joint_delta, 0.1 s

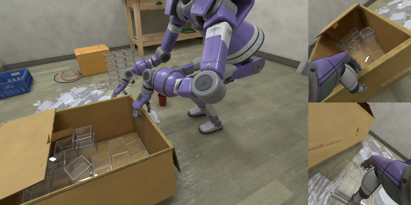R joints 60 15 -9 61 33 -39 -23, 619 -228 181, -2 2 -100, 97 26 -1, 96, tips 15 -13 123, 21 106 124, 4 105 125, -12 105 122. L joints 78 46 -68 116 22 -80 81, 493 150 317, -23 -6 -97, -94 -24 24, 43, tips 15 -18 125, 21 -76 125, 4 -76 125, -12 -77 122. Torso joints 8. Camera 561 788 841, -16 -80 -58, -97 23 -5

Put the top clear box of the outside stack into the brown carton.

R505497496475508515488493t499521503i500482504m500494501r500493502 L500499500498501500499501t500500500i500500500m500500500r500500500
